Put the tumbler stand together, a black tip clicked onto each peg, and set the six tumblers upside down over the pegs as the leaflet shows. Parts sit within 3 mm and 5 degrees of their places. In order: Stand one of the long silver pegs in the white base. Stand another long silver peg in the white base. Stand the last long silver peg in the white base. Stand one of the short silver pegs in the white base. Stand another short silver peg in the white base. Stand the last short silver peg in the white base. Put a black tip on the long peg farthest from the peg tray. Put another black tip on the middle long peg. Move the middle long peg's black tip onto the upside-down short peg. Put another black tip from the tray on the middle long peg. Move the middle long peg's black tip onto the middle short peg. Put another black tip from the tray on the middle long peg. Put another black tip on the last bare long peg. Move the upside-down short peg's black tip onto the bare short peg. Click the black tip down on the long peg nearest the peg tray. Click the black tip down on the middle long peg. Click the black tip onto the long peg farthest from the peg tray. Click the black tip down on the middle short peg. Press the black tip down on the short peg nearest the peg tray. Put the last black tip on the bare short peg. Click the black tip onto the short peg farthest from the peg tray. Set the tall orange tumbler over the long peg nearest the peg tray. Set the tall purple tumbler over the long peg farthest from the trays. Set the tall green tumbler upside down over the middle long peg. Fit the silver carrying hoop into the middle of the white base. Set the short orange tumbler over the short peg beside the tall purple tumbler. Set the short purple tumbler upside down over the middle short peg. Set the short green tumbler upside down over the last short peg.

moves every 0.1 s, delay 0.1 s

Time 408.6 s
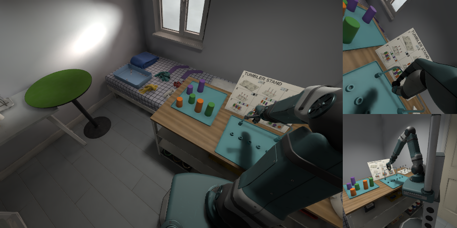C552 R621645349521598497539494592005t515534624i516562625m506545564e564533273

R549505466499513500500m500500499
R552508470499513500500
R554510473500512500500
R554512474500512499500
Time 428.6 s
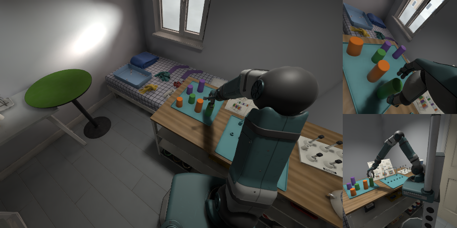C552 R564654393500600501513499599060t515509625i524584626m507584625e554543298

R472501520500495500500
R482500512500497501500
R490500507
R494500504501499500500
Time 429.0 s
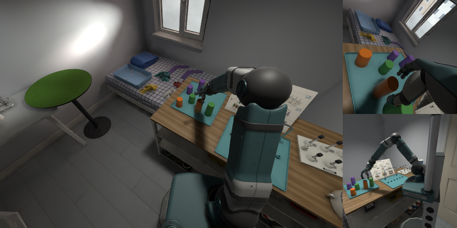C552 R552654402500600499505501600060t515509625i524584626m507584625e551547304

R497500501
hold
hold
hold
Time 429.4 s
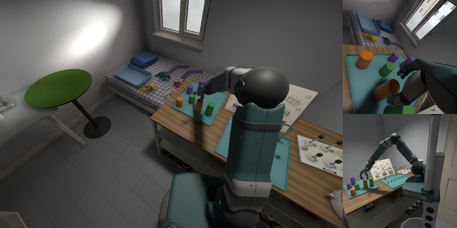C552 R550654402500600500504500600060t515509625i524584626m507584625e550547304

R503506504
R506512507500501500500
R505518506
R502520502
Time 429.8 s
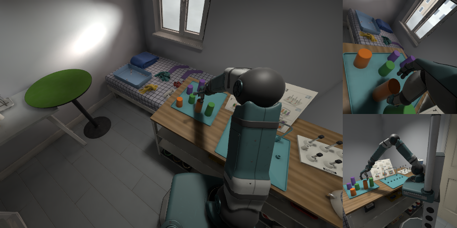C552 R552657404500600500505500600060t515509625i524584626m507584625e551549306

R500517500500500500500
R500513500
R500508500
R500505499
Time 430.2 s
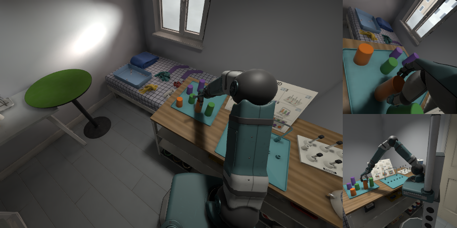C552 R552664405500600500505500600060t515509625i524584626m507584625e551552310

hold
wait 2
Rt500506500i500495500m500495501
hold
Ri500495500
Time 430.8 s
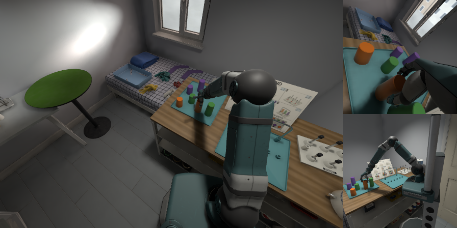C552 R552665404500600500505500600055t516512625i524582626m507582625e551552311

Rt500504500i500495500m500495500
Rt500504500i500495500m500494500
Ri500494500m500494500
Rt499500500i500494500m500497500
